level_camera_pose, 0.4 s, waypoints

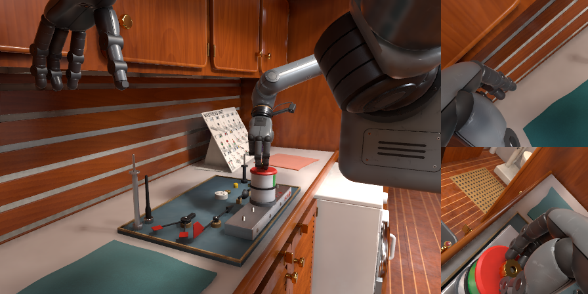R 126 226 891, 0 100 1, -26 1 -96, 20, tips 17 29 123, 25 66 125, 6 65 124, -13 42 57. L -181 -7 447, 0 100 1, 86 0 -50, 96, tips 17 13 122, 29 -106 123, 6 -107 125, -18 -107 121. Base. Camera 390, 0 20 98, 100 1 0
R531556473500600501474501404020t500500500i500500500m500500500r500500500 L455498362500600501586500450096t500500500i500500500m500500500r500500500 B500500500

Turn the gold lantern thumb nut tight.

R531557473500600501522501402023t500499500i500502500m500503500r500499500
